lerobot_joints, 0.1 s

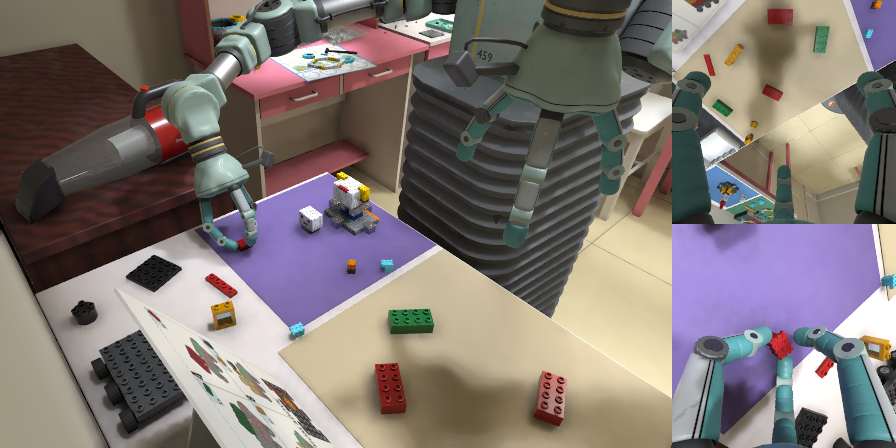R joints 78 28 -93 62 -85 75 147, 596 -97 24, -7 54 -84, 81 52 27, 27, tips 0 -22 147, 17 10 147, -20 12 148. L joints 122 53 -100 96 -116 129 -93, 471 324 321, 0 0 -100, 0 -100 0, 142, tips 0 82 147, 71 -41 147, -71 -41 147. Torso joints 300. Base. Camera 860 542 577, -47 -64 -61, -82 57 2
{"right_j1.pos": 77.6, "right_j2.pos": 27.5, "right_j3.pos": -92.6, "right_j4.pos": 62.3, "right_j5.pos": -85.1, "right_j6.pos": 75.4, "right_j7.pos": 146.6, "right_grip.pos": 19, "right_thumb_x.pos": 0.0, "right_thumb_y.pos": -22.4, "right_thumb_z.pos": 147.3, "right_index_x.pos": 16.8, "right_index_y.pos": 10.1, "right_index_z.pos": 147.4, "right_middle_x.pos": -19.6, "right_middle_y.pos": 11.9, "right_middle_z.pos": 147.8, "left_j1.pos": 121.8, "left_j2.pos": 52.6, "left_j3.pos": -100.4, "left_j4.pos": 95.7, "left_j5.pos": -115.7, "left_j6.pos": 128.9, "left_j7.pos": -92.6, "left_grip.pos": 100, "left_thumb_x.pos": 0.0, "left_thumb_y.pos": 82.0, "left_thumb_z.pos": 146.6, "left_index_x.pos": 71.1, "left_index_y.pos": -41.0, "left_index_z.pos": 146.5, "left_middle_x.pos": -71.1, "left_middle_y.pos": -41.0, "left_middle_z.pos": 146.5, "t1.pos": 299.8, "forward.pos": 0.0, "left.pos": 0.0, "turn_left.pos": 0.0}

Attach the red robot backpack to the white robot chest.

{"right_j1.pos": 77.6, "right_j2.pos": 27.5, "right_j3.pos": -92.6, "right_j4.pos": 62.3, "right_j5.pos": -85.1, "right_j6.pos": 75.4, "right_j7.pos": 146.6, "right_grip.pos": 16, "right_thumb_x.pos": 0.0, "right_thumb_y.pos": -22.5, "right_thumb_z.pos": 146.9, "right_index_x.pos": 10.8, "right_index_y.pos": 6.1, "right_index_z.pos": 146.3, "right_middle_x.pos": -19.4, "right_middle_y.pos": 10.7, "right_middle_z.pos": 147.2, "left_j1.pos": 121.8, "left_j2.pos": 52.6, "left_j3.pos": -100.4, "left_j4.pos": 95.7, "left_j5.pos": -115.8, "left_j6.pos": 128.9, "left_j7.pos": -92.6, "left_grip.pos": 100, "left_thumb_x.pos": 0.0, "left_thumb_y.pos": 82.0, "left_thumb_z.pos": 146.6, "left_index_x.pos": 71.1, "left_index_y.pos": -41.0, "left_index_z.pos": 146.5, "left_middle_x.pos": -71.1, "left_middle_y.pos": -41.0, "left_middle_z.pos": 146.5, "t1.pos": 299.8, "forward.pos": 0.0, "left.pos": 0.0, "turn_left.pos": 0.0}
